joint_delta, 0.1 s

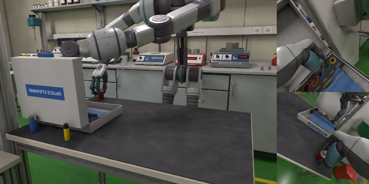R joints -20 66 -4 131 21 -53 53, 417 -376 51, 1 0 -100, 100 -1 1, 46, tips 22 25 153, 30 91 154, 6 92 154. L joints 79 -21 -83 31 41 -50 44, 807 -387 93, 1 -1 -100, -94 35 -1, 14, tips 22 -39 153, 30 -73 154, 6 -75 154. Torso joints 551. Base. Camera 1510 387 377, -88 -41 -25, -42 91 -3

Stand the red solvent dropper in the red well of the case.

R500500500500500500500496t500503500i500497500m500497500 L500500500500500500500486t501489497i499507497m500504498
